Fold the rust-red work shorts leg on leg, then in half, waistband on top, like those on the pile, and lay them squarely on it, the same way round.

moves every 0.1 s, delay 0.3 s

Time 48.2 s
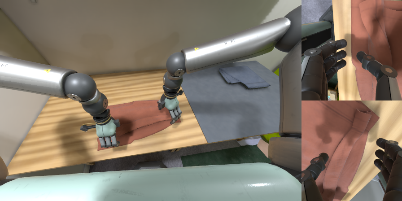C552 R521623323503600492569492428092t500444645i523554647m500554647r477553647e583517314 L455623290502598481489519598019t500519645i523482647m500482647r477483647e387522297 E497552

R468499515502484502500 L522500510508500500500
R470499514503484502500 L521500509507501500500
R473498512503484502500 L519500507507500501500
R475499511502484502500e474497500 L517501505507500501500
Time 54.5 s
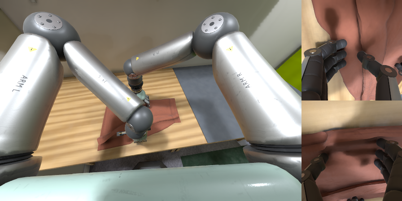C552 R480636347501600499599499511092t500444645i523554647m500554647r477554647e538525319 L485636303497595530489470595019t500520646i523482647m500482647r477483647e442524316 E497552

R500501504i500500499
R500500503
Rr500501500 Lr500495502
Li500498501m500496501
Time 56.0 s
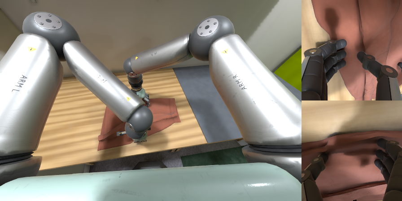C552 R479637351501600499599499511093t500444645i523554647m500554647r477554647e537526319 L485636303497595530489469595020t500520645i523482647m500482647r477482647e442523316 E497552

hold
Rr500500501 Li500499500r500496501
Lm500498500
Rm500500501
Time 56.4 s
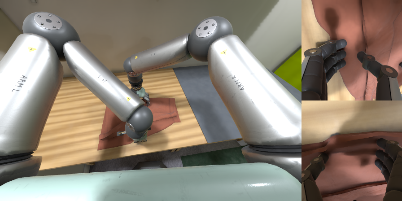C552 R479637352501600499599499511093t500444645i523555647m500554646r477555647e536526319 L485636303497595530489470595020t500520645i523482647m500482647r477482646e442523316 E497552

Ri500499500r500499500
R500501500
L500502499i500499501m500498501r500496502
R500502499i500499499
R500503499
R500503500 L500502499r500495502
R500503500i500499500m500499500
hold
Lm500497502
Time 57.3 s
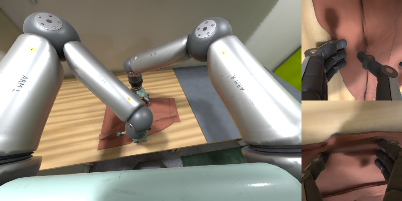C552 R479637352501600500599499511093t500444645i523555646m500555647r477555646e536527319 L485636303497595530489470595019t500520645i523482647m500482646r477483647e442524317 E497552

Ri500499501 Li500498501
Rr500499500 Lr500494502
hold
Ri500498501 L500501499
R501504500 L500498500
L500494500i500498500
Rr500498501 L500490501m500497500r500496501
R500503499 L500488503i500501499m500501499r500501499
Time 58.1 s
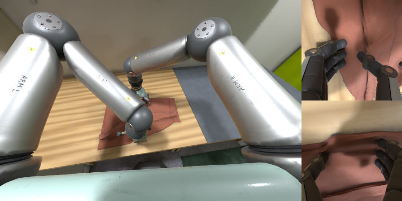C552 R479637352501600500599499511093t500444645i523555647m500555646r477555646e536527319 L485636303497595530489470595020t500520645i523482647m500482647r477481647e442523316 E497552

L499489504m500502499r500504499e494488495
L499491505r500504499e497484493
Ri500498500 L499494507501500500500r500503499e495490496
Rm500498500 L499496510
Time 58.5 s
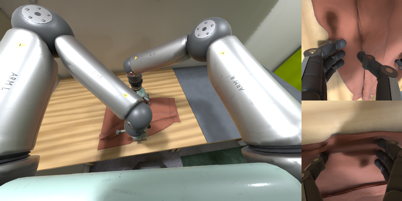C552 R479637352501600500599499511093t500444645i523554647m500554646r477554647e536527319 L485631304497595530489469595021t500520645i523481647m500481647r477479648e440519315 E497552

L498498516
R500504500 L497499521
Rm500499501 L497499524
L497499526
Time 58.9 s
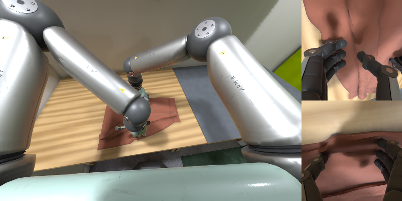C552 R479637352501600500599499511092t500444645i523554647m500554646r477554647e536527319 L484629309497595531489469594020t500520645i523482646m500481647r477482647e436516314 E497552

L498500524
Rt500501500 L498500519
Rr500499500 L498501513
L499502508
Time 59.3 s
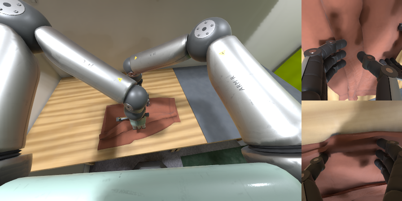C552 R479637352501600500599499511093t500444645i523554647m500554647r477554647e536527319 L483629319496595531489469594020t500520645i523482646m500481647r477482647e430517314 E497552

Rm500499500 L500504506
L500506505
Rr500498500 L500507504
L500507503
